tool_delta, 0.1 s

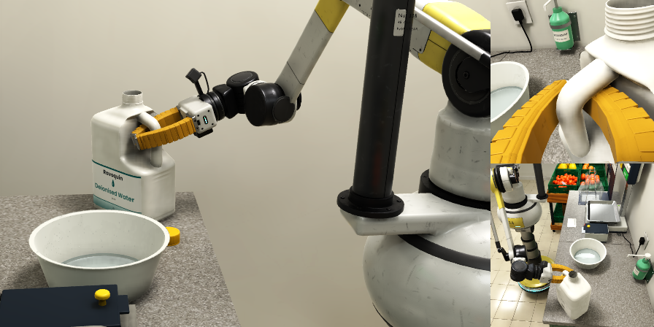R -199 489 1484, -85 34 -41, -44 -1 90, 0. Camera 671, 2 33 94, 100 -5 0

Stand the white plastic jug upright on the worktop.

R499498501502498501501
